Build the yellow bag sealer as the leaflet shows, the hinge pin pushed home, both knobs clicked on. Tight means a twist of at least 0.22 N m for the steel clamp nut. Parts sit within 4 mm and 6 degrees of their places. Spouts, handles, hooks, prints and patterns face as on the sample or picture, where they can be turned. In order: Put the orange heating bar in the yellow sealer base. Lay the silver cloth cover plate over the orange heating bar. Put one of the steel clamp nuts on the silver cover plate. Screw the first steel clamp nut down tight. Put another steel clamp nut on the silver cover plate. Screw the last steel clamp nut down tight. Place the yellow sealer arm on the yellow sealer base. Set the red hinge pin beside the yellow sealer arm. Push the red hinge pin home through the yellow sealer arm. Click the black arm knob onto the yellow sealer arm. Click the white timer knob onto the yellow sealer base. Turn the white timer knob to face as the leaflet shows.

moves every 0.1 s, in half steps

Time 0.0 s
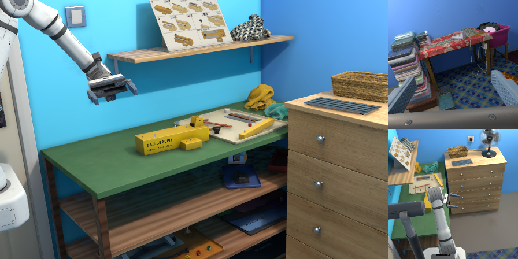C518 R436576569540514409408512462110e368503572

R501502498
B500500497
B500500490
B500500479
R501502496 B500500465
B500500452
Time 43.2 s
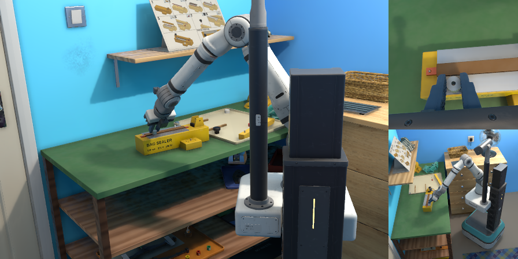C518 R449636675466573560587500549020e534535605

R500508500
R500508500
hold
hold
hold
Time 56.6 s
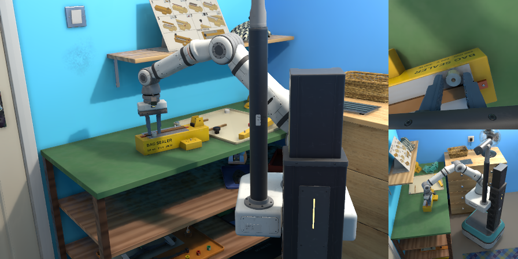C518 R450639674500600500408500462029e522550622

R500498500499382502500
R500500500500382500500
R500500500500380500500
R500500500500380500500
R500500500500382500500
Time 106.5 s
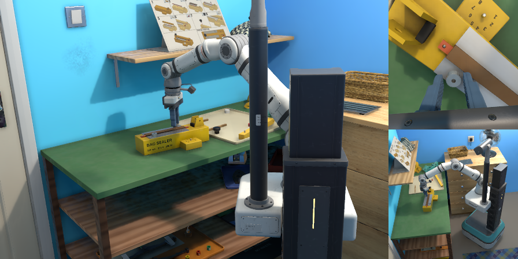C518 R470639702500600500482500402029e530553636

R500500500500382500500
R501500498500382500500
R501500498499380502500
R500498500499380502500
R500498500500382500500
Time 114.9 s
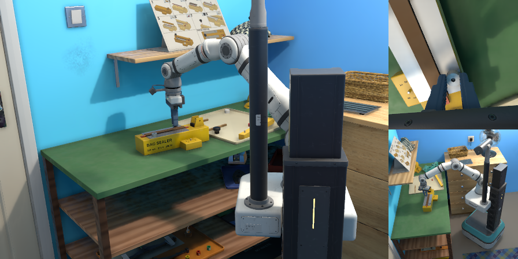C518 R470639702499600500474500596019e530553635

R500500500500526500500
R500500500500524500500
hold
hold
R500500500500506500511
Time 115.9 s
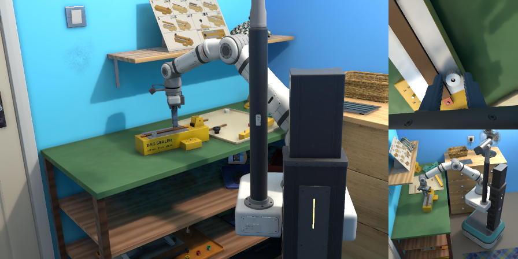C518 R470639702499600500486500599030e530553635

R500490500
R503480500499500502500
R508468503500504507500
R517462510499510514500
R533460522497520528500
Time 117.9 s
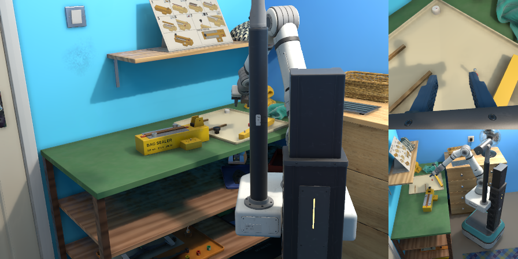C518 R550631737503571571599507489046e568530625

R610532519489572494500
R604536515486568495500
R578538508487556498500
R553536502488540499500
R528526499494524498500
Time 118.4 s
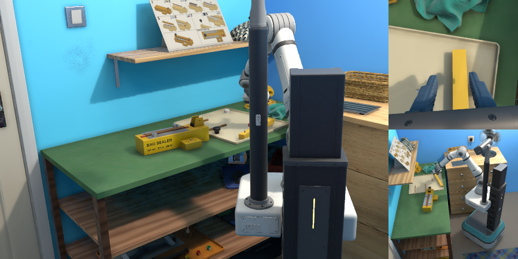C518 R572641739536578552582501442046e568537635

R510516500498510499500
R500508500500502500500
hold
hold
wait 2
R494508488500502500500
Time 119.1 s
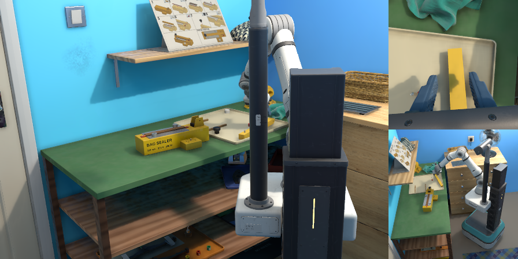C518 R572642738537578551580500441046e567538637

R488518476
R486524472
R491526478
R494528488500502500500
R498530496500502500490
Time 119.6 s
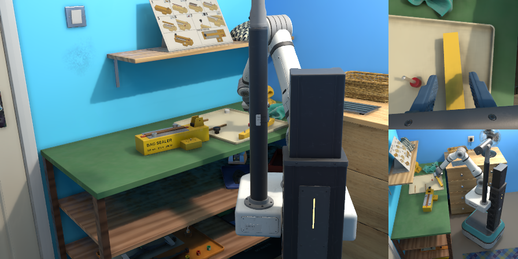C518 R570648733538578550580500440046e565539638

R500528500
R500522500
R500510500
hold
R501500498
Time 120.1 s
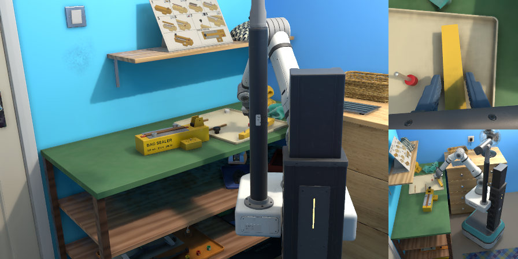C518 R570653733538578550579500439036e564541640

R501500498500500500465
hold
hold
hold
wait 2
R500492500
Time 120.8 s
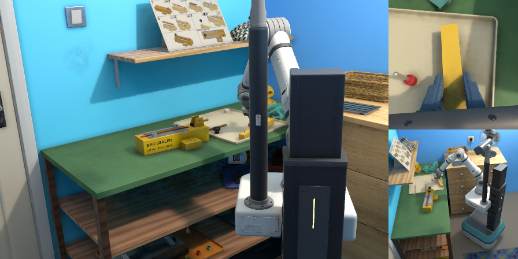C518 R570653733538578550579500439027e564541640

R498482499
R491468496
R480456493500502500500
R462446484500504500500
R445442477500508500500
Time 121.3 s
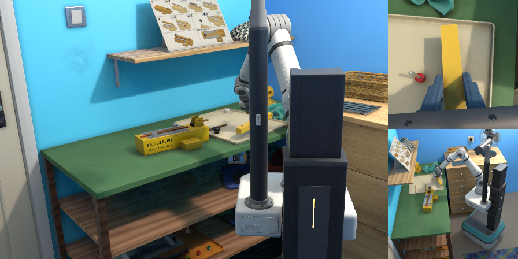C518 R567646732539577550579500438027e564537635

R425444470500510500500
R413452466500510500500
R410460463500512500500
R410462463499512502500
R407464464499512502500
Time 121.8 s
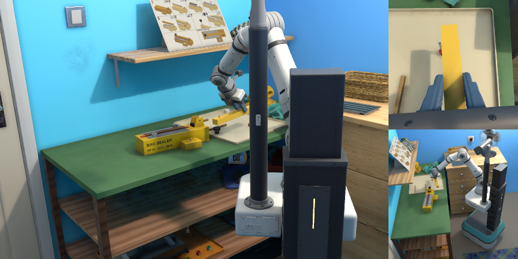C518 R543632723544577546572500430027e555535627

R407468464500512500500
R407472464500512500500
R409476462499512502500
R409478462499512502500
R407482464500512500500
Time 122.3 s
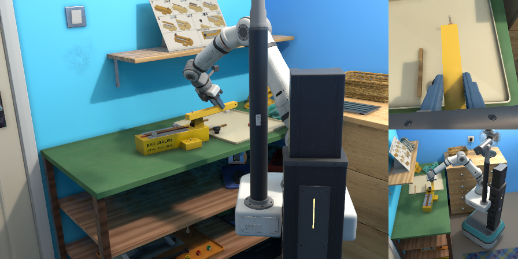C518 R518624713549578540563500423027e544538625

R407486464500512500500
R409488465500512500500
R410490463500510500500
R409494462500510500500
R410500463499512502500
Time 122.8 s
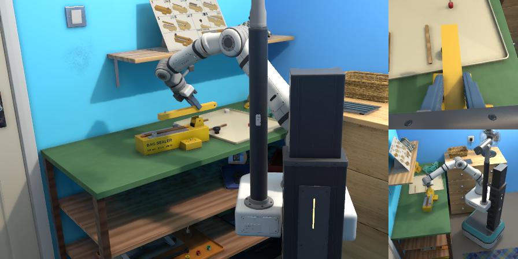C518 R494622703553577535555500416027e529546625

R417506468499510502500
R435512474500508500500
R451516479500506500500
R471516489
R486512495500502500500
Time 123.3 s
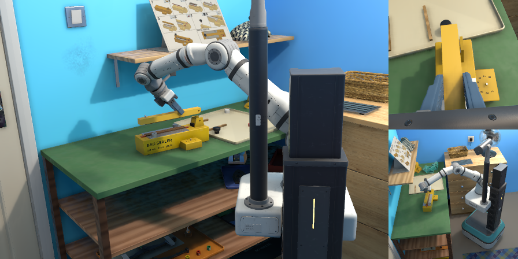C518 R477625697555577531549500413027e518556625

R496506499
hold
hold
hold
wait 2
R502500497499500502500
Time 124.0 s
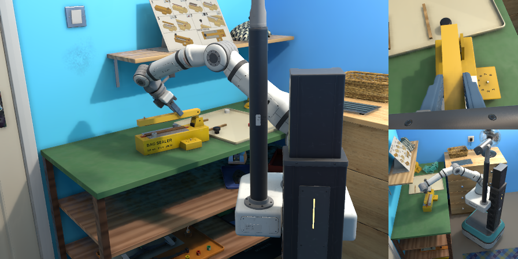C518 R477626697556577531548500413027e517557626

R505504496
R504508498
R501510498500502500500
R501518498
R501524498
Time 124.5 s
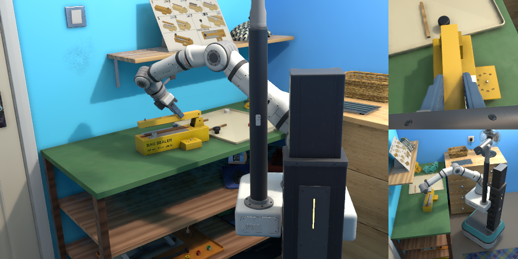C518 R478629697555578530548500412027e517557626

R501526498
R500522500
R500520500
R500516500
R500508500
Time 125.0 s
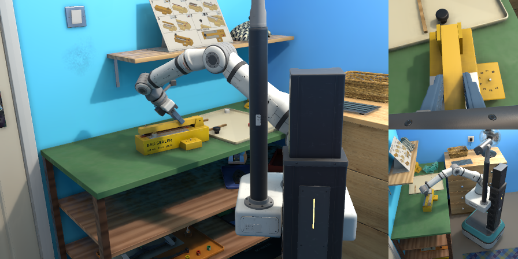C518 R478635697556577530548500412027e516559627

hold
hold
R500502500500500500511
hold
hold
hold
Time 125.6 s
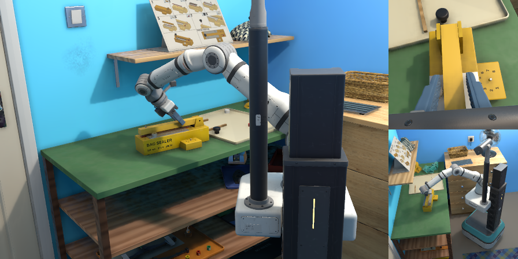C518 R478635697556577530548500412038e516559627

hold
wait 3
R500490500
R502480501
R509470504504498498500
R523462512508494496500
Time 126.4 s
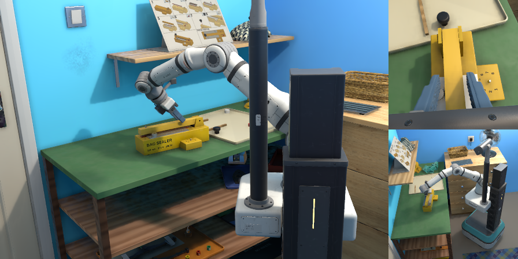C518 R478632697556577531548501412038e517557626

R545462523514488491500
R565466533521484485496
R581480542523478482500
R590490549523474482500
R594498552522472484500
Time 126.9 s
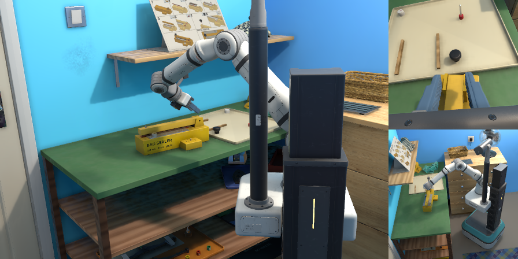C518 R496625707557562553563508423034e527546623

R592504551519470484500
R591510548514470485500
R591514548510470487500
R591520548506472489500
R593524546502472491500
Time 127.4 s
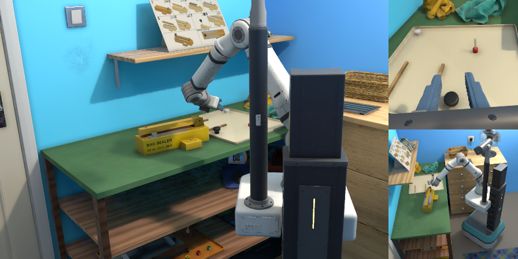C518 R521628720547548574582507444034e541538624

R591530545498474493500
R591534545496476495500
R587540544492478497500
R582544543491482498500
R570542540493486500500
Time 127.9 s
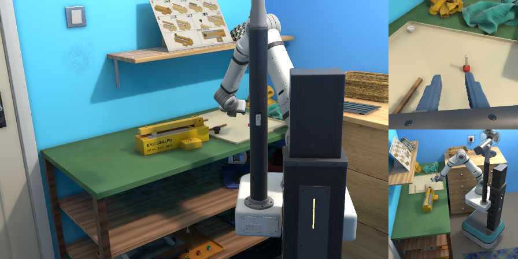C518 R545638732532551580593502462034e554537630

R553540532493490500500
R531528523496494499500
R514516515
R505508506
hold
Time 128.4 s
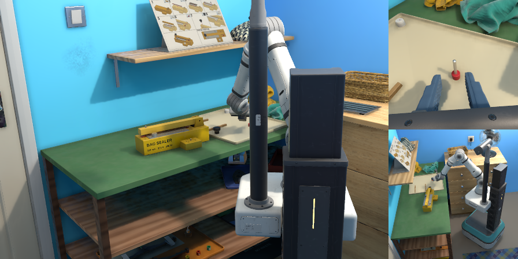C518 R553645737528553580594500467034e558540636

hold
hold
R502508507
R508516513
R511522518
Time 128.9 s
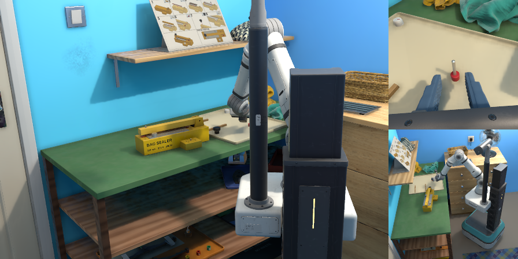C518 R554647739528553580594500467034e558541638

R510524520
R509526524
R510528527500500500490
R508526526
R507522520
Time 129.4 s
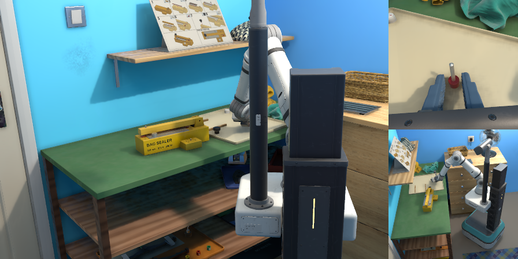C518 R557654745528553580594500467024e558547645

R504512511
R502504504
hold
R500498500500500500476
hold
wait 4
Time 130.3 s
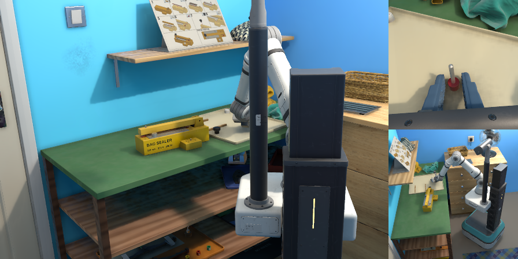C518 R557655746528553580594500467024e558548647

hold
hold
hold
hold
R500492500
R498482499499498502500
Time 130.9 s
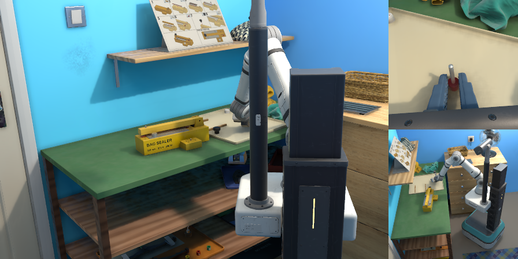C518 R557654747528553580594500467015e558548647

R493470492496494505500
R485464484491490508500
R469464472483482517500
R455470457475472527500
R444480444469464532500
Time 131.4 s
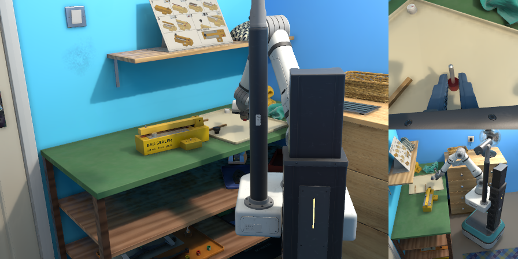C518 R549646739506567574598511482015e563539637

R438488436463460533500
R434492431459458532500
R435490430456456529500
R436488428455456527500
R438488426453456523500
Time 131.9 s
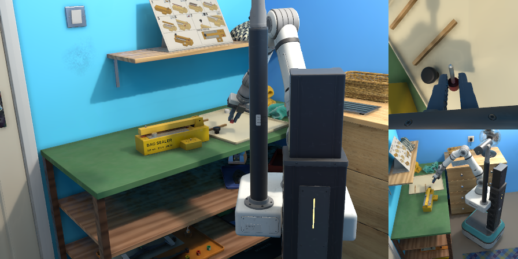C518 R532643721463584539593536510015e569533629

R439486425453454520500
R442484424451450516500
R444484424449448512500
R446484422447446508500
R448482422446444502500
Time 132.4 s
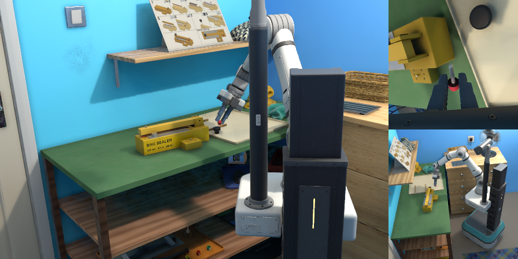C518 R516639701449583478578556529015e567538637

R454482424445444497500
R457484433449446492500
R459488447454448488500
R465496469466460489500
R472504491476472492500
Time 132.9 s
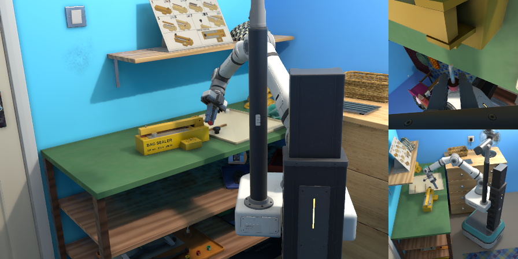C518 R506636688474568431568563537015e553553650

R479508505487486498500
R486508509
R495504506498500499500
hold
R500502500500500500500
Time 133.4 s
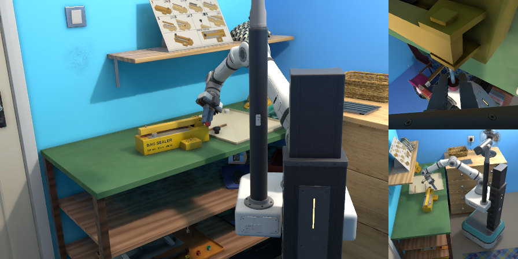C518 R503637690478565427567564537015e549560654

R500500500
R499500502
R494500511
R491502518500498500500
R490502520
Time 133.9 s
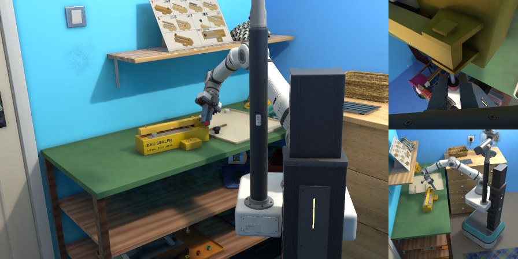C518 R502638692479565427567564538015e548562656

R491500516
R494498511
R496500509
hold
hold
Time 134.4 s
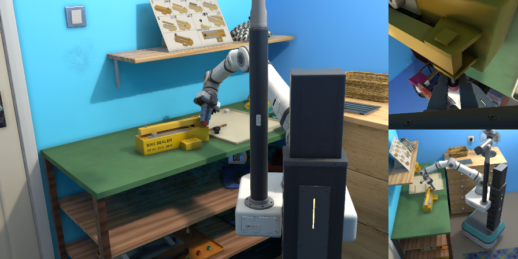C518 R501637694479564426566565538015e547565657

R494500508
R496498509
hold
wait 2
R499498502
R502498497
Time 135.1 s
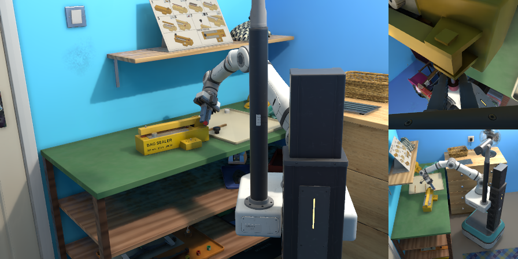C518 R501637694479564426567564538015e547565657

hold
hold
hold
R501498498500500500500
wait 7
R500500500500500500513
hold
hold
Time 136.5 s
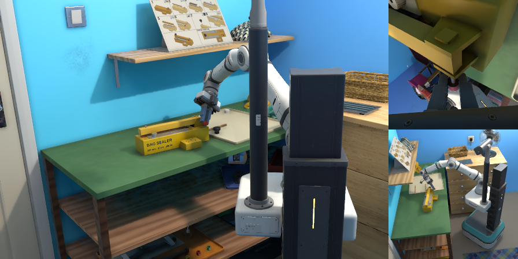C518 R501637694478565427567564538015e548564657

hold
hold
hold
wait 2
R508494493
R517488487502498501500
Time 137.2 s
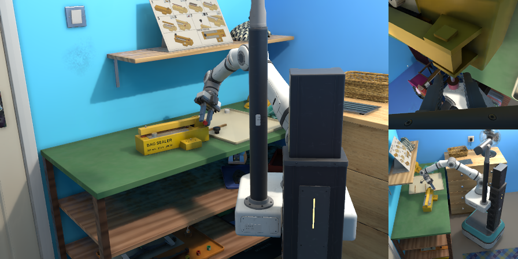C518 R502637693478565427567564538028e548563656

R522482491509492504500
R518480499520482507540
R506484512535470516540
R494488525547460525540
R483490533554452535540
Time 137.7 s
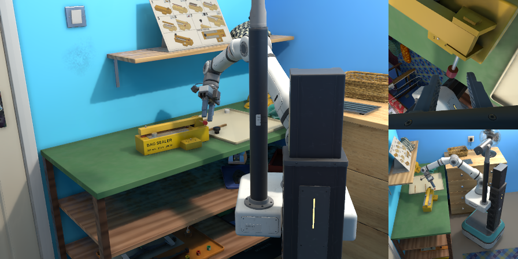C518 R504633696484581444544557570043e550554650

R478490533556448542540
R477488528551446548540
R476488522548446553540
R479486515542446558540
R484482505535446561535
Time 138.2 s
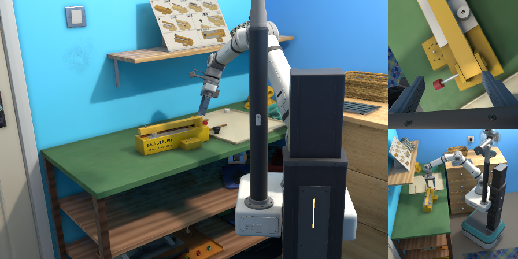C518 R498629702463588471481524595088e554544640

R486484499527452557500
R489492494519460549500
R495494494511472536500
R498498496506482522500
R500500497
